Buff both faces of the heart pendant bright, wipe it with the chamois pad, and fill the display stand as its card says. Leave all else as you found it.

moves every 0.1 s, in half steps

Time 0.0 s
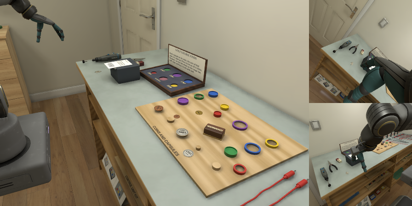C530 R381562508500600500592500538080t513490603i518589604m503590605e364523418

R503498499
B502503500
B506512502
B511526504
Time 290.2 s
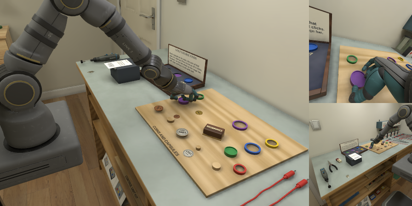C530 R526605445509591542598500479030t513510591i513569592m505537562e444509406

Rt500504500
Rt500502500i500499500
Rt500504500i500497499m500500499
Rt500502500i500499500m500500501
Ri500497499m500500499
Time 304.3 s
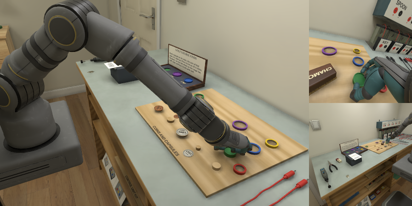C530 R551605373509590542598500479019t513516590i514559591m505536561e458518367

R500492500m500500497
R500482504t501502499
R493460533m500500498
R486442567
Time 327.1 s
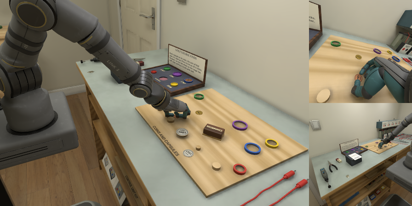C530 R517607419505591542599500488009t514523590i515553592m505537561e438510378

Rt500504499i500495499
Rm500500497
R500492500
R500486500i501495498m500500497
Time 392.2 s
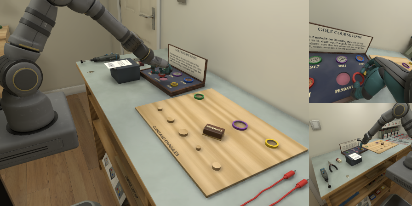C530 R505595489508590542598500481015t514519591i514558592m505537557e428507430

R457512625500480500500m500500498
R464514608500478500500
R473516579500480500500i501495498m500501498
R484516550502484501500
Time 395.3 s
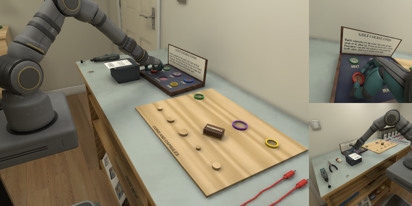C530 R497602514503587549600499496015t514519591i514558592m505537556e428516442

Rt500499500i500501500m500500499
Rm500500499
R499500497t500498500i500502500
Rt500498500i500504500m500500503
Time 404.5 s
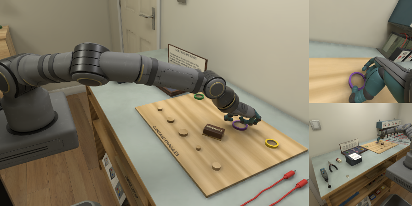C530 R568604405512591541596500471031t513509591i513569591m505536563e461544379

R502514501
R500506500
hold
hold
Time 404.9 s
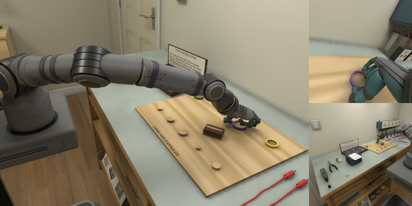C530 R568606405512591541596500471031t513509591i513569591m505536563e461545379

Rt500504499i500496500
Rt500502500i500498500m500500499
Ri500498500m500501500
Rt500501500i500499500m500501500
Rt500504499i500496499m500500499
Rt501505500i501495500m500499500
Rt500501500i500499500
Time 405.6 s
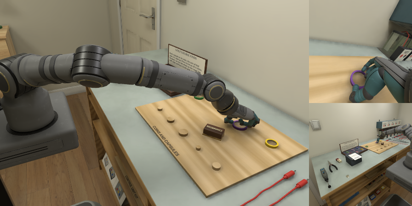C530 R568606405513591541596500471026t513512591i513566591m505537562e461545379

Rt500503499i500497499m500500499
Rt500504499i500496499m500500497
hold
Rt500504499i501495499m500500497
R500498500m500500497
R500494500
R500488500
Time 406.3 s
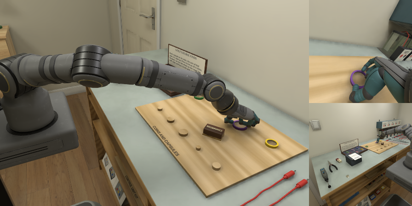C530 R568605405512591541596500471026t513513591i513567592m505537557e461545379

R491480520m500500498
R477474556
R460472590
R449476611m500501498e486416551
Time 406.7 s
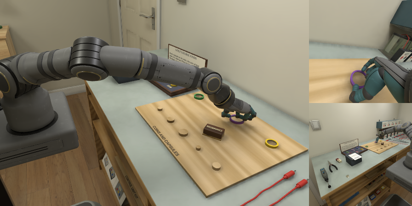C530 R565602411513591541596500471026t513513591i513567592m505537555e460539381

R444482620
R443488621
R444490624
R444490624
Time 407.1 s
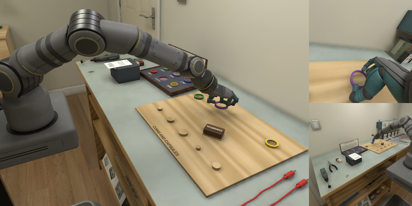C530 R557600428513591540596499471027t513513591i513567592m505538554e457527392

R444492624
R444492624
R444494624
R444494624e474478586
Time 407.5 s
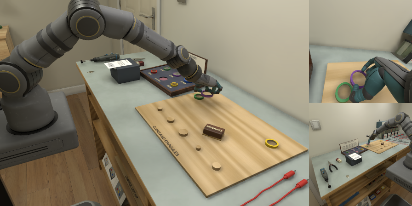C530 R549599448513591540596500471027t513513591i513567592m505538554e454520405

R444496624
R444496624
R444496624
R445496622
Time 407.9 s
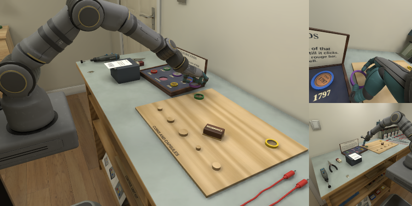C530 R540598468512591540596500471027t513513591i513567592m505538554e450519417

R445498622
R444500624
R447502619
R449502611
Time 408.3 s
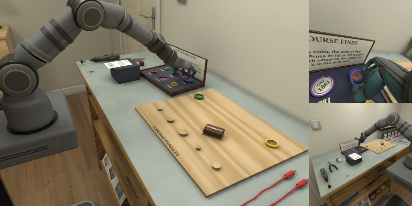C530 R530598490512591540596500471027t513513591i513567592m505538554e448521427

R457506591
R469506565
R482506538
hold
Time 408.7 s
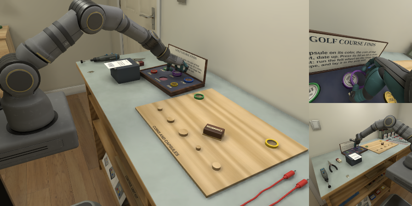C530 R524599502512591540596500471027t513513591i513567592m505538554e447525433

hold
hold
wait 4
R503498499
hold
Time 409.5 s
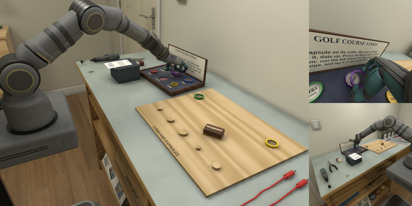C530 R524599503512591540596500471027t513513591i513567592m505538554e447525434

hold
hold
hold
R503504506512500495500
R505508516522500494500
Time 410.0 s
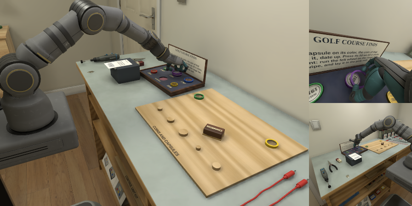C530 R524599504513589543596499471027t513513591i513567592m505538554e447525434

R505510516522500494500
R503510511
R501508503
R499506502503500499500
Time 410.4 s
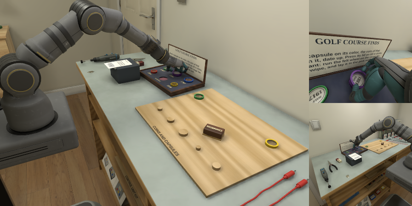C530 R525601506515586549596500471027t513513591i513567592m505538554e446526435

R499504502
R502504501500500500500
R504504502495500502500
R504504502489500503500
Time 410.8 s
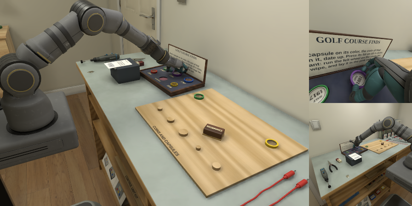C530 R525602506515586549596500471027t513513591i513567592m505538554e447527435

R502504501485500503500
R501502503484500505500t500503499i500496499
R500502500486500504500t500501500i500499500
R500502500t500499500i500501500
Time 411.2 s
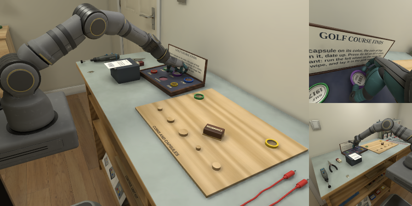C530 R525602507513590542596499471027t513513591i513567592m505538554e448529436

Rt499498500i500502500
Rt499498500i500503500
Rt500497500m500499503
Rm500500505
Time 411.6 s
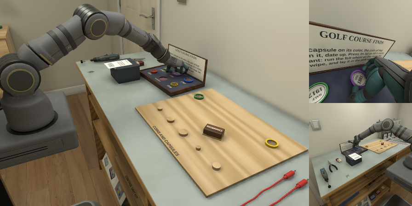C530 R525603506513590541596499471030t512510591i513569592m505537554e448530436

Rm500500505
Rm500500505
Rm500499504
hold
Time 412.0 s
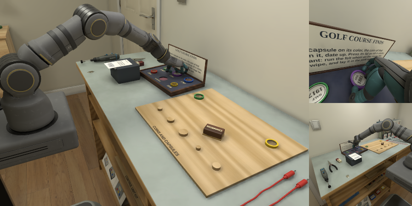C530 R525603506513590541596499471031t513509591i513570592m505536562e448530436

hold
R501490498
R501484498
hold
R500492496
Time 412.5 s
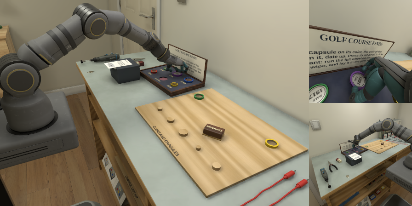C530 R525601506513590541596499471031t513509591i513570592m505536562e448529436

R500498496
R500500496
hold
Rt500503500i500498500
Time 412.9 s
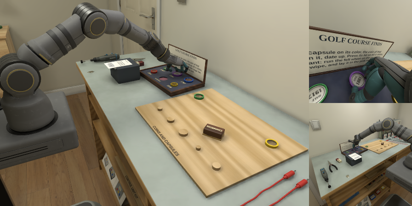C530 R525601506513590541596499471031t513509591i513570592m505536562e448529436

Rt501508500i501492500
Ri500497500
Rt501508499i501492498m500500499
Rt500502500i500497500m500500501
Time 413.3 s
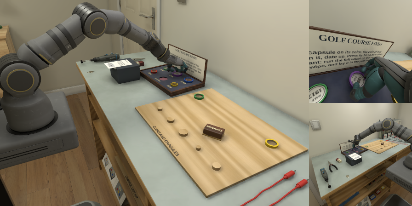C530 R525601506513590541596499471021t514517591i514564591m505536562e448529436

Ri500495500
Rt500499500
Rt500501500
Ri500499500
Rt500508498i501492497m500500498
R501500498t500501500i500499500m500501500
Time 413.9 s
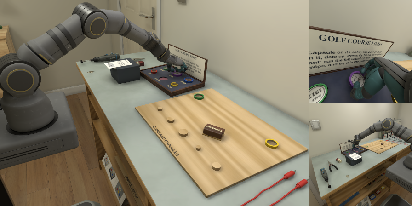C530 R525601506513590541596499471014t514519590i514558591m505536563e448529436

R501504498t500504499i500497499m500500499
R501512498t500498501i499504502m500500501
R500520500
R500526500
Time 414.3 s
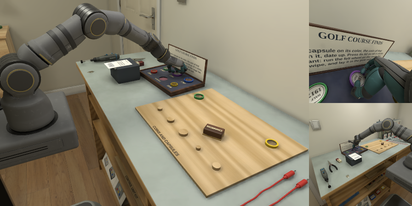C530 R525602506513590541596499471013t514521590i514558591m505536562e448529436

R498530499i500501500
R498538499
R500538500
R500532500i499502502
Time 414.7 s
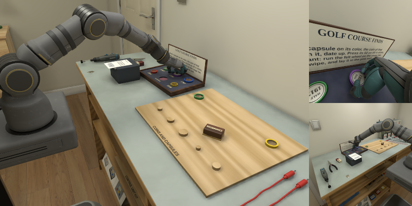C530 R525603506514590541596499471013t516521589i515557590m505536563e448530436

R502510501t497498502e496502507
R499488497t496494503i498506503
R495468479t495491503i497509503
R489456462t495490502i498510502
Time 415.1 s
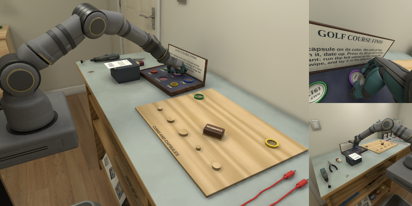C530 R524602505513591540596499471019t514517591i514562592m505536563e447528436

R488460459t498495500i499505500
Rt501500499i500499499
Rt502503499
hold
